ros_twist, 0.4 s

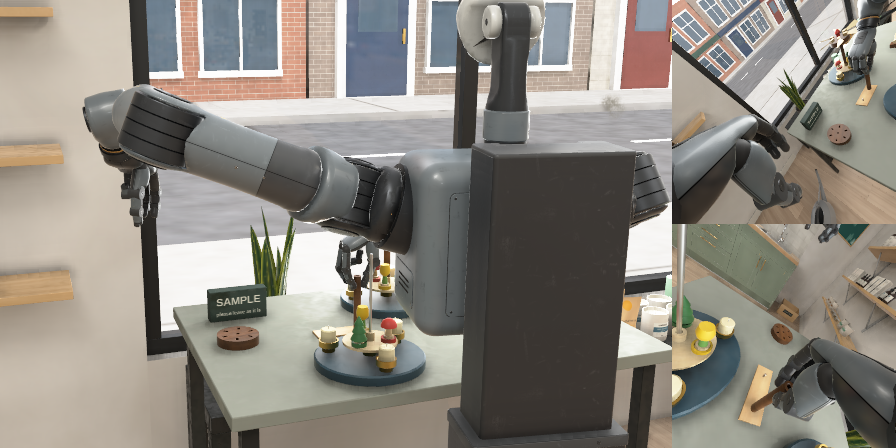R 607 97 114, -1 1 -100, 3 100 1, 6, tips 17 35 123, 25 59 125, 6 57 124, -13 40 63. L 459 529 312, 0 0 -100, -96 27 -1, 48, tips 17 -15 124, 26 -79 125, 6 -79 125, -13 -40 67. Base. Camera -1096 447 670, 96 -17 -24, -17 -98 1

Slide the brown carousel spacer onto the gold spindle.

right_twist: {linear: {x: -0.001, y: -0.001, z: 0.045}, angular: {x: 0.00, y: 0.00, z: 0.00}}
right_gripper: {position: 0.000}
right_thumb: {thumb_x: 0.000, thumb_y: 0.000, thumb_z: 0.000}
right_index: {index_x: 0.000, index_y: 0.000, index_z: 0.000}
right_middle: {middle_x: 0.000, middle_y: 0.000, middle_z: 0.000}
right_ring: {ring_x: 0.000, ring_y: 0.003, ring_z: -0.009}
left_twist: {linear: {x: 0.000, y: 0.000, z: 0.000}, angular: {x: 0.00, y: 0.00, z: 0.00}}
left_gripper: {position: 0.048}
left_thumb: {thumb_x: 0.000, thumb_y: 0.000, thumb_z: 0.000}
left_index: {index_x: 0.000, index_y: 0.000, index_z: 0.000}
left_middle: {middle_x: 0.000, middle_y: 0.000, middle_z: 0.000}
left_ring: {ring_x: 0.000, ring_y: 0.000, ring_z: 0.000}
cmd_vel: {linear: {x: 0.000, y: 0.000}, angular: {z: 0.000}}
